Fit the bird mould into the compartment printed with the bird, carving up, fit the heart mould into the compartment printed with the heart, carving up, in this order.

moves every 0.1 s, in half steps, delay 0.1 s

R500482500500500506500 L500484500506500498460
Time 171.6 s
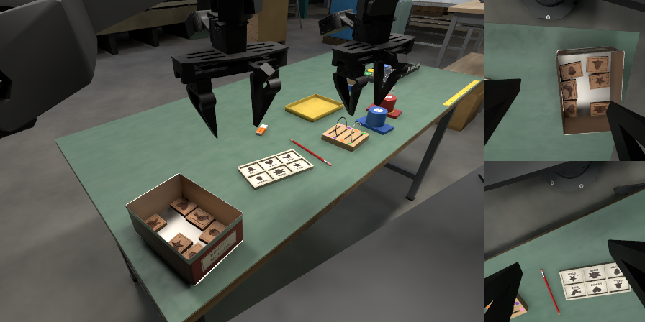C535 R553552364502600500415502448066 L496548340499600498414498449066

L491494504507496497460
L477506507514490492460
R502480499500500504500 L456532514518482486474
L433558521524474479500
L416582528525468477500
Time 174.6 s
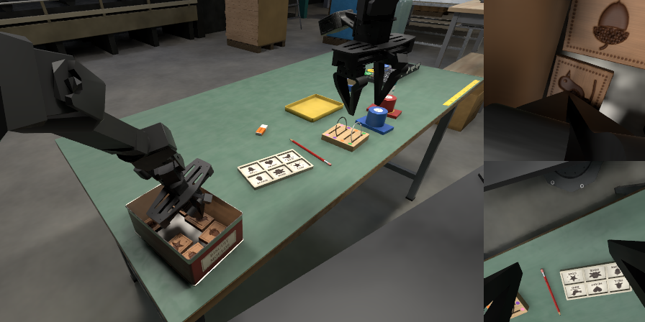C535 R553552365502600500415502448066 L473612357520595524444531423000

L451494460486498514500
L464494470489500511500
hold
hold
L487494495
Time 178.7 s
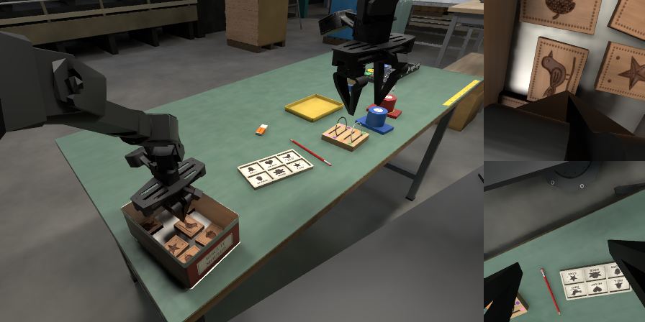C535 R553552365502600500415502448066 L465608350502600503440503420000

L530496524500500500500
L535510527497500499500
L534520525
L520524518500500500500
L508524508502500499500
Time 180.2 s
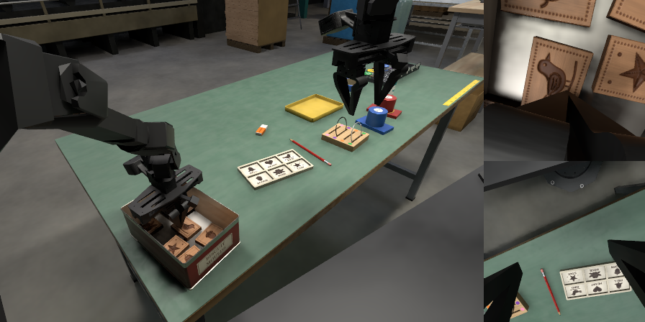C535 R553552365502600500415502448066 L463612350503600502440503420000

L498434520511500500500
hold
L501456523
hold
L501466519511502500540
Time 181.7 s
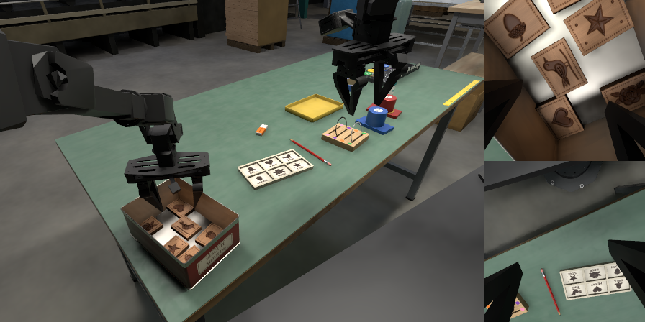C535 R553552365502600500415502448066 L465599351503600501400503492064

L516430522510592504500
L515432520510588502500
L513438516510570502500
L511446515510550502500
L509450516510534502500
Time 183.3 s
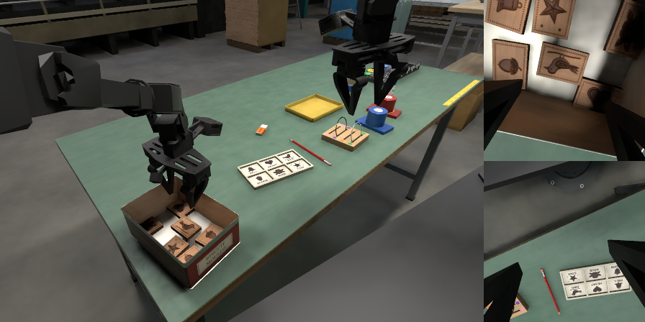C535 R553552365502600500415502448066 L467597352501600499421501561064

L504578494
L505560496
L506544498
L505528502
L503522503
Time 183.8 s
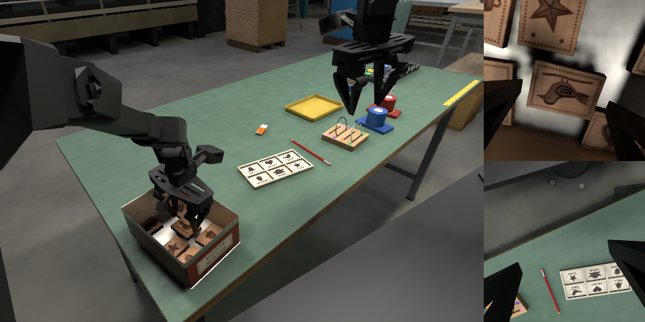C535 R553552365502600500415502448066 L467611351501600499421501561064

L503512503
R500482500
hold
L503496503
L503496503503498501460
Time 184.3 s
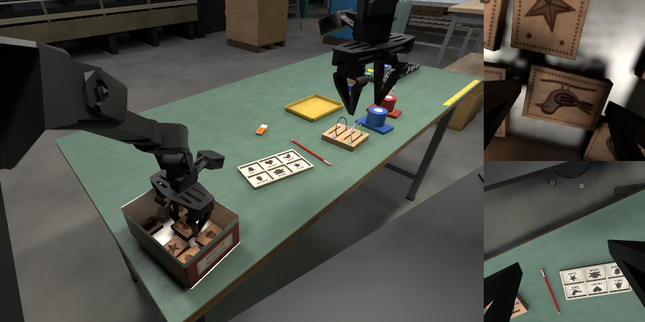C535 R553552365502600500415502448066 L467614351501600499421501561064

L503496503503498501460
L503496503502500499490
L503494503502500499490
L503494503502500499490
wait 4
L505448511506500500500
L506402519511500500500
L507364521
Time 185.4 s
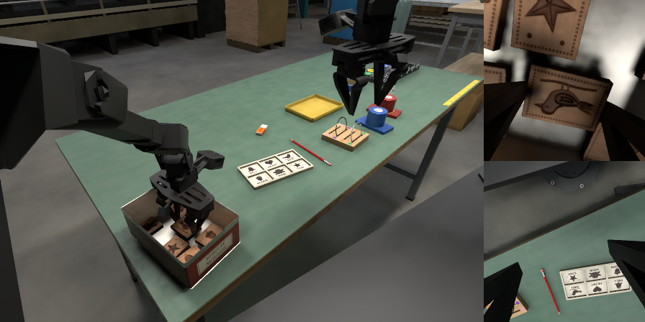C535 R553552365502600500415502448066 L467614350501600499420501560054

L513346527
L535364527510500498500
L563390532506502500500
L600420547504502498500
L630446558
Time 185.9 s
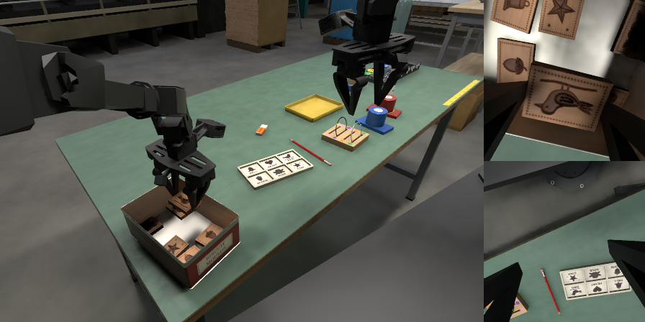C535 R553552365502600500415502448066 L470595352501600499420501560054

L649472566
L657484569
L659486570504502500500
L661486569
L658490566
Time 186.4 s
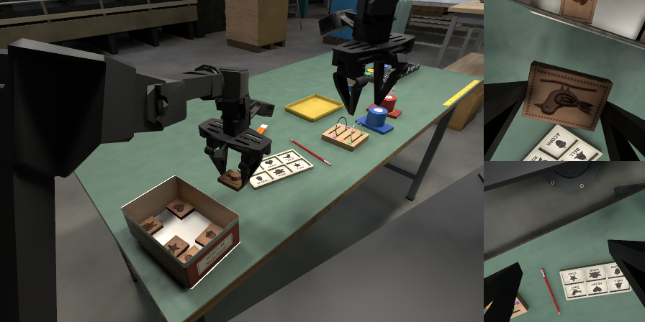C535 R553552365502600500415502448066 L497590363501600499420501560054

L652498562
L620522550506500498500
L586550536
L545578520
L519590509504498498500
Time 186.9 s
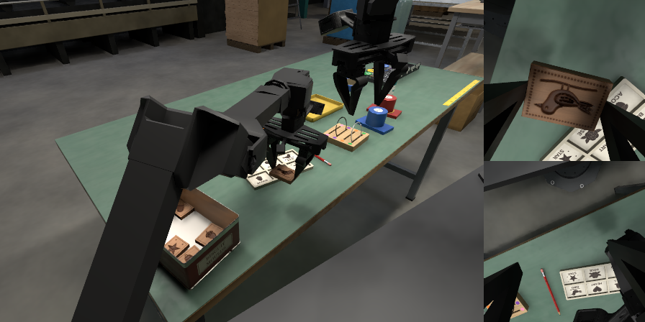C535 R553552365502600500415502448066 L523596373500600499420501560054

L509578505
L504564500
L505542502502500499500
L506526504
hold
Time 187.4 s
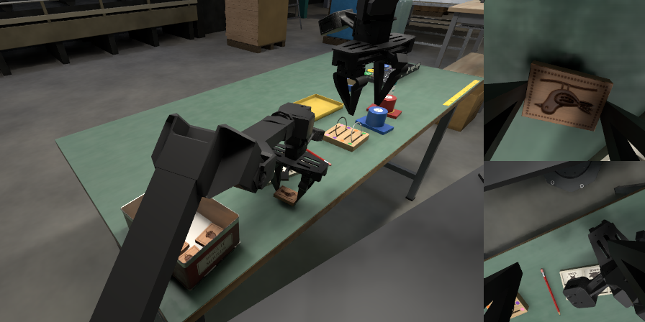C535 R553552365502600500415502448066 L525613374500600499420500560054

hold
L505498502502500499511
hold
hold
hold
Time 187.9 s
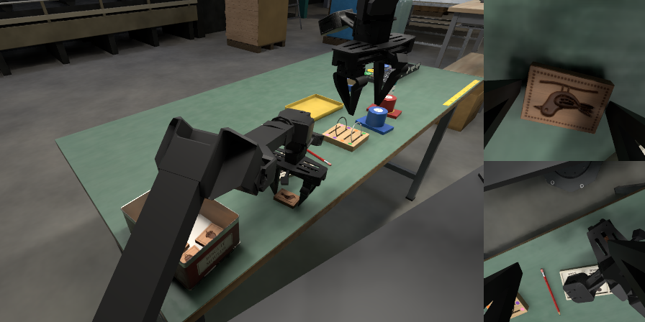C535 R553552365502600500415502448066 L525616374500600499420501560065

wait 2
L505440511507500497500
R498486501500500506485 L494394518512500497500
R488506507500496504500 L461372510519502499500
R474534515500492504500 L422362504532502498500
R456572525502484504500 L375384491538502497500
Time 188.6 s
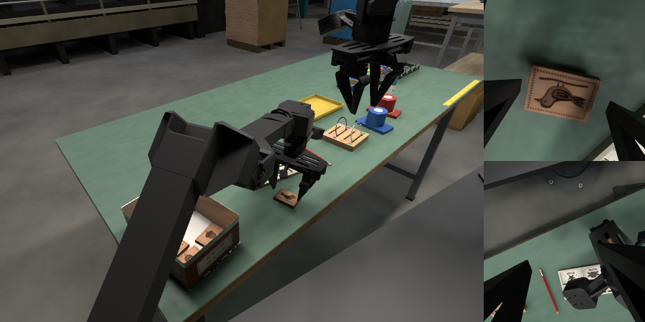C535 R552552365501600500415501447051 L523608373499600501421499561065

R440602534502480504500 L344414480539500499500
R425612538502476506500 L331426473541500500500
R414616538501474508500 L333428468541502500500
R408616538501474508500 L339430463543502499500
R405614537500474511500 L344434463543502499500
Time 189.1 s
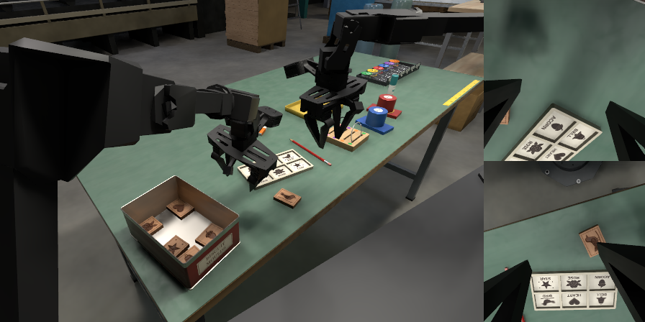C535 R540575370501600501425501434051 L493596368499597523422485560065

R407612537500474511500 L346438464541502500500
R415606535499476509500 L352442468539502501500
R438594528500482506500 L381448474533500501500
R463576520500490504500 L412454482526498500500
R480544510 L443460489520500500500
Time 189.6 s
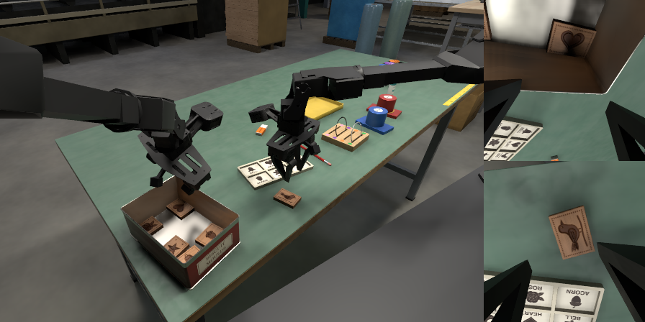C535 R526600375500600501437500422051 L465589361498590543423471557065

L462464492517500499500
R492494506 L474468496
hold
hold
L495476504
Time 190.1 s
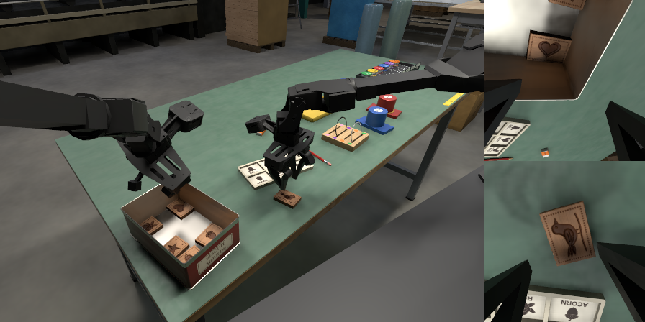C535 R524605375498600501438500422051 L459587359499588548423468555065

R496480506
R492436506500500506500
R487390505500500511500
R485362506
R485356506
R487378505
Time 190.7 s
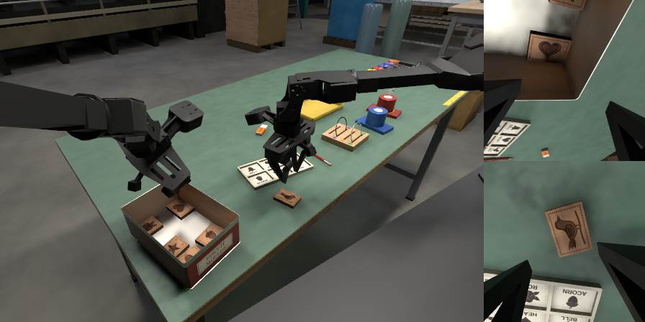C535 R525597375500600501438500422051 L459587359499588548423468556065

hold
hold
hold
R493498499499498509500
R492546492500496506500
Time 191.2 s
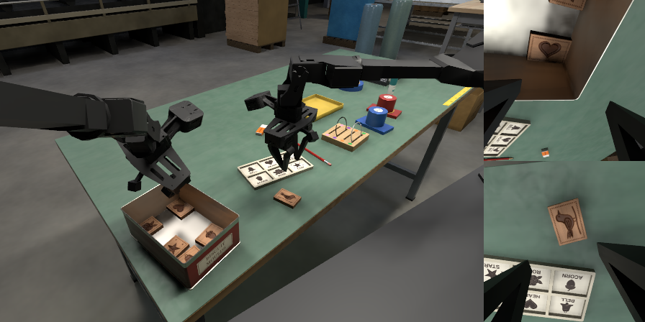C535 R524591376499600501438500422051 L459587359499588548423468556065

R495582487500496504500
R495590483
R495584483499494503500
R496564484
R495542489
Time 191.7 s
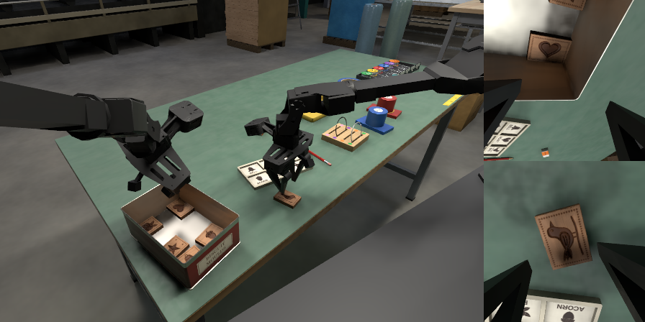C535 R524608374498600500439499421051 L459587359499588548423468555065

R496526491
R494512492
hold
hold
hold
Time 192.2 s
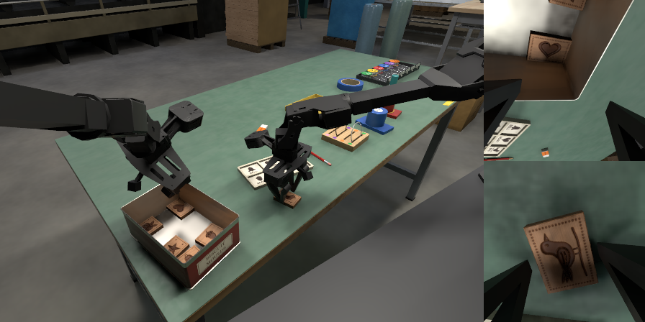C535 R524614374498600500439499421051 L459587359499588548423468555065

R492484492500498504460
R491480495500498504460
R491480495500498504460
hold
hold
R491478495500498504461
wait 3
